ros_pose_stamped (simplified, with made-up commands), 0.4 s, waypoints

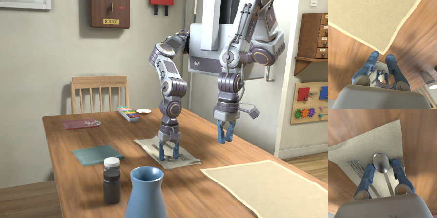R 353 71 18, 0 0 -100, 96 -27 0, 39. L 297 275 135, 0 0 -100, 100 0 0, 16. Base. Camera 1043 880 463, -61 -75 -25, -78 63 3
right_pose: {position: {x: 0.3529, y: 0.0707, z: 0.0182}, orientation: {x: -0.796, y: -0.606, z: -0.001, w: 0.001}}
right_gripper: {position: 0.0386}
left_pose: {position: {x: 0.2974, y: 0.2753, z: 0.1351}, orientation: {x: 0.706, y: 0.708, z: 0.001, w: 0.001}}
left_gripper: {position: 0.0158}
base: {forward: 0.0000, left: 0.0000, turn_left: 0.000}

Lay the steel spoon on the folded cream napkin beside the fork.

right_pose: {position: {x: 0.3529, y: 0.0707, z: 0.0282}, orientation: {x: -0.796, y: -0.606, z: -0.002, w: 0.000}}
right_gripper: {position: 0.0467}
left_pose: {position: {x: 0.2977, y: 0.2750, z: 0.1353}, orientation: {x: 0.706, y: 0.708, z: -0.003, w: -0.005}}
base: {forward: -0.0001, left: 0.0001, turn_left: 0.000}
